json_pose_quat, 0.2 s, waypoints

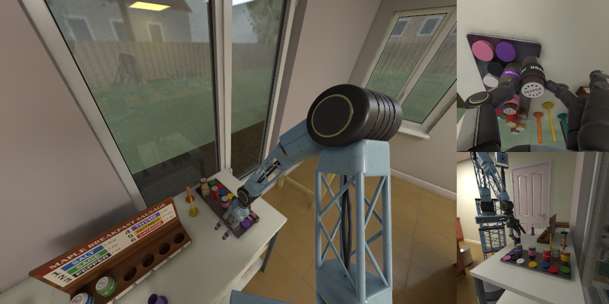R 514 263 133, 11 22 -97, -82 57 3, 48, tips 0 -37 175, 30 113 167, 0 34 178, -30 111 168. Base. Camera 28 218 929, 81 14 -57, 17 -99 0
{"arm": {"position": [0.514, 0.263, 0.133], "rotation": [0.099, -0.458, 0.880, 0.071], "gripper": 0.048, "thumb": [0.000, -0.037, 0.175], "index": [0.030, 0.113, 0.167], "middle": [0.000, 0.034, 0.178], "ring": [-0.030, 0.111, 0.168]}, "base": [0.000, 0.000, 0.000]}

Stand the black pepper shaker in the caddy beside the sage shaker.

{"arm": {"position": [0.493, 0.296, 0.167], "rotation": [0.098, -0.476, 0.871, 0.073], "gripper": 0.034, "thumb": [0.000, -0.018, 0.170], "index": [0.030, 0.104, 0.172], "middle": [0.000, 0.005, 0.168], "ring": [-0.030, 0.106, 0.171]}}
